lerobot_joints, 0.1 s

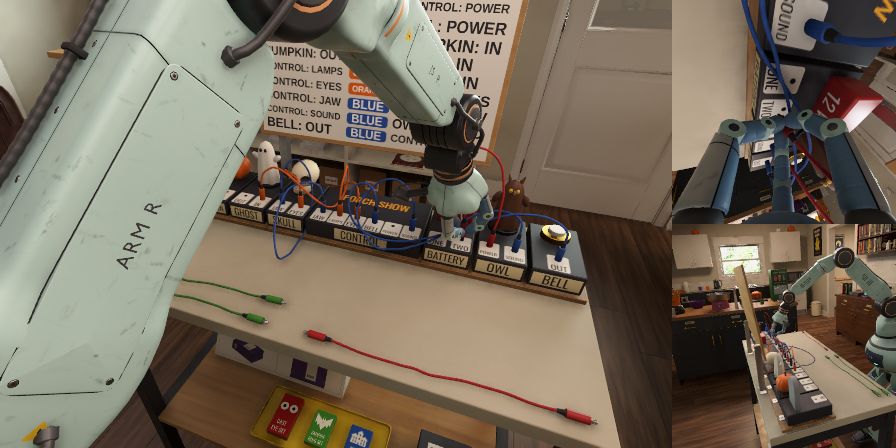R joints 20 28 90 -2 27 1, 582 -231 86, 38 -21 -90, 87 -26 42, 4, tips 0 -8 143, 10 3 144, -12 3 144. Torso joints 201. Base. Camera -41 -224 491, 77 30 -56, 36 -93 0
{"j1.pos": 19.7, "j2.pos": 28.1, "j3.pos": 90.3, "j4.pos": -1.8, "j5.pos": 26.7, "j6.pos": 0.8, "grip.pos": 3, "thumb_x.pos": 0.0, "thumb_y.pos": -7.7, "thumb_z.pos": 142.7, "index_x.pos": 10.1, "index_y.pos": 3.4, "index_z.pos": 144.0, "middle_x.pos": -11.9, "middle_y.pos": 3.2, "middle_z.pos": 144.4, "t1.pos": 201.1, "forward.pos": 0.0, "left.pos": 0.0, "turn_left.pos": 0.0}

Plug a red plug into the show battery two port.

{"j1.pos": 22.9, "j2.pos": 29.4, "j3.pos": 88.1, "j4.pos": 15.2, "j5.pos": 30.6, "j6.pos": -16.0, "grip.pos": 0, "thumb_x.pos": 0.0, "thumb_y.pos": 2.8, "thumb_z.pos": 136.7, "index_x.pos": -10.1, "index_y.pos": -5.9, "index_z.pos": 130.9, "middle_x.pos": 9.3, "middle_y.pos": -5.2, "middle_z.pos": 131.3, "t1.pos": 201.0, "forward.pos": 0.1, "left.pos": -0.1, "turn_left.pos": 0.0}
